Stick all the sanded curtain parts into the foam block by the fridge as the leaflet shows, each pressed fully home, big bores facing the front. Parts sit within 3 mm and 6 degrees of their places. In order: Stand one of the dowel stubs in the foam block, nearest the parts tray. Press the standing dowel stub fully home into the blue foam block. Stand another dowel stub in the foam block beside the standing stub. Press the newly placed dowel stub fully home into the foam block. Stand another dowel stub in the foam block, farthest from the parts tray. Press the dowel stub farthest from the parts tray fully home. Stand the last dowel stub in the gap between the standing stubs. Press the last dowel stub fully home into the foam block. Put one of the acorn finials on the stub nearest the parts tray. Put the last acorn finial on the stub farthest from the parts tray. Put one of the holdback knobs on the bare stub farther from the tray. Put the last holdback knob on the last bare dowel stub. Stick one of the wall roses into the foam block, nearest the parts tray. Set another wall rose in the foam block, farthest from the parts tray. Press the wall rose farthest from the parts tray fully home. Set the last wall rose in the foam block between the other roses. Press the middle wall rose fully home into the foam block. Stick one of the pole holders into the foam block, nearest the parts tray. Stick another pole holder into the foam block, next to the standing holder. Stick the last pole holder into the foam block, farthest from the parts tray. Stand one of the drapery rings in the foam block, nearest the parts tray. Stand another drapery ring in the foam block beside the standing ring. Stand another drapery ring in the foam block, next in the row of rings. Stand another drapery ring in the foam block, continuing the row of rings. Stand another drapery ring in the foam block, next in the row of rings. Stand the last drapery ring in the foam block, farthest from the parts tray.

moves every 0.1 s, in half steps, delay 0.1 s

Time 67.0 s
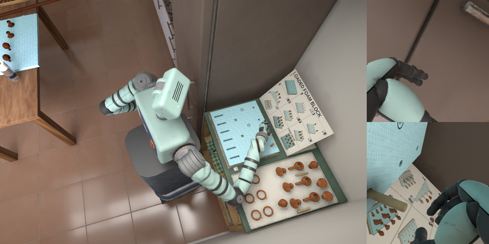C566 R619815380583550525476492597015t514521591i514559591m505537562e556801284 L446883459503594533408516465081t513510603i518411604m503410605e384792405

R514476422497536519500t499484507i499517509e480508480
R516480411497540521500t499485512i499517513
R519484408498544523500t500482510i500516509
R520488406500546525500t501487505
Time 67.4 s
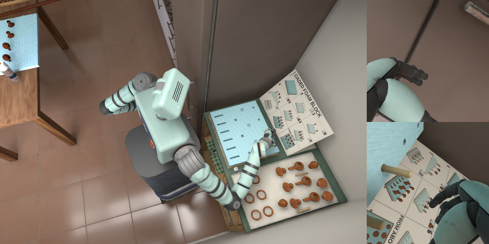C566 R622811362579562502504492600046t513501601i512582604m505537562e552801279 L446883459503594533408516465081t513510603i518411604m503410605e384792405

R520492406502544524500t500492500i501504499
R520494404504544524500
R520494404506544523500
R520496406508544523500e490490480
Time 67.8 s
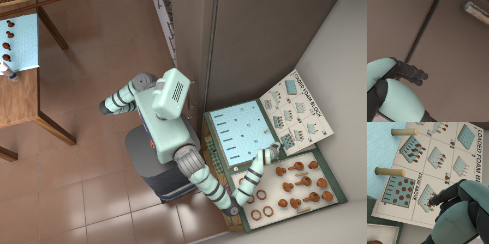C566 R626810340563576480538493592058t513490603i513586605m505537562e550798273 L446883459503594533408516465081t513510603i518411604m503410605e384792405

R521498409508542521500i500503499
R519496423507536517500
R513496441506528513500
R506498467504516507500
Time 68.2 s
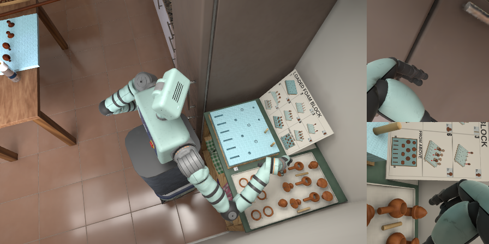C566 R630810321544585470563495577059t513490603i513587605m505537562e548795268 L446883459503594533408516465081t513510603i518411604m503410605e384792405

hold
R500496500
hold
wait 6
B500500504
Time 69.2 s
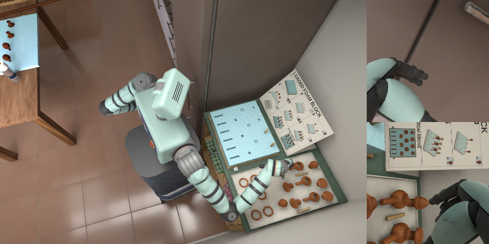C566 R630810319541586469567495574059t513490603i513587605m505537562e548794267 L446883459503594533408516465081t513510603i518411604m503410605e384792405

B499501516
B497502533
B496503547
B495503557
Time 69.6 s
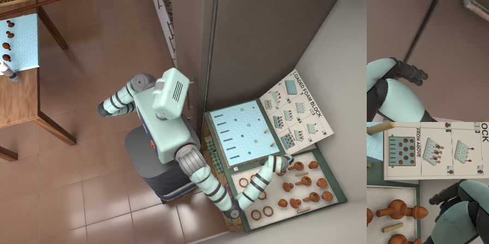C566 R632810327542586472563495578060t513490603i513587605m505537562e552794271 L440883458501594533410516460081t513510603i518411604m503410605e381792401

B494503563
B494504564
B495503559
B496502549
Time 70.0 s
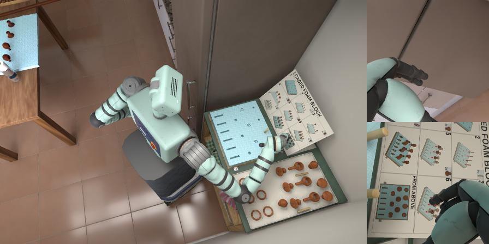C566 R633810359547586480547495588060t513490603i513587605m505537562e565794289 L420883451495594533419516444081t513510603i518411604m503410605e373792384

B497502535
B498502518
hold
hold
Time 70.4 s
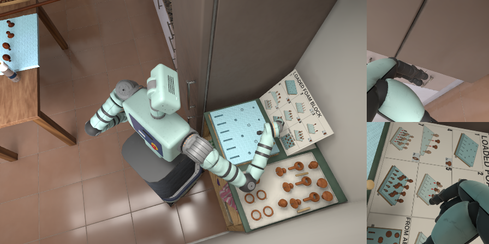C566 R631810377549586485537495593060t513490603i513587605m505537562e571794300 L409883445492594532426516435081t513510603i518411604m503410605e370792373

hold
B500500500
hold
hold
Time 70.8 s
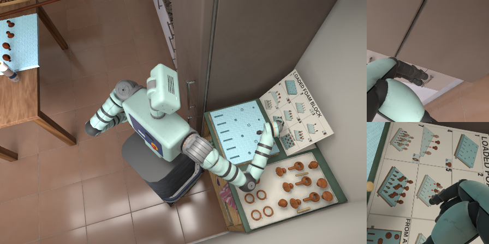C566 R631810377549586485537495593060t513490603i513587605m505537562e571794300 L409883445492594532426516435081t513510603i518411604m503410605e370792373

hold
R512496479501512506500
R528496454505524512500
R540496437507532515500
R547496424508538517500
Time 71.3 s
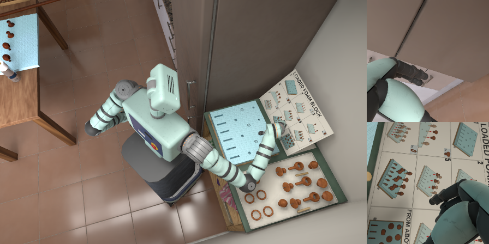C566 R633810372543589483545495589060t513490603i513587605m505537562e571793299 L409883445492594532426516435081t513510603i518411604m503410605e370792373

R552498416512542519500
R552498414512544519500
R552504414512542517500e499494492
R552512416515542515500
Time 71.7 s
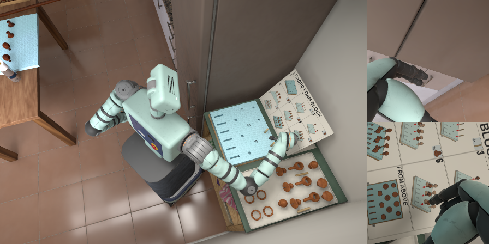C566 R644810354523595481571497570060t513490603i513587605m505537562e571790294 L409883445492594532426516435081t513510603i518411604m503410605e370792373

R550522418517542514500
R548530418517542512500
R545540424515538509500
R540552431515534507500
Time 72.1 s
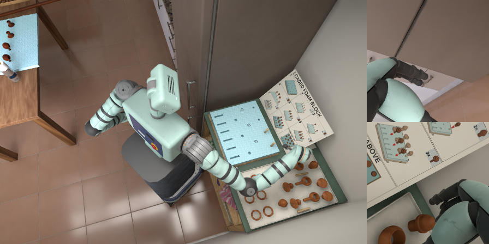C566 R655815335506599489590499544060t513490603i513587605m505537562e570789294 L409883445492594532426516435081t513510603i518411604m503410605e370792373

R533566443514530505500
R524574456510522503500
R514566475504512500500
R505552490500506498500
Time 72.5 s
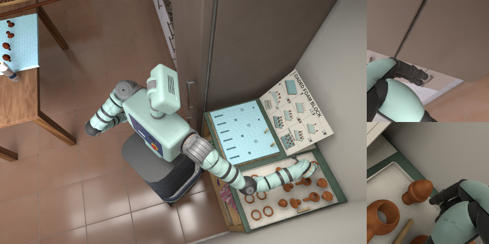C566 R663830322499600500597501523060t513490603i513587604m505537562e570792297 L409883445492594532426516435081t513510603i518411604m503410605e370792373

R500528498
R498508502
hold
hold
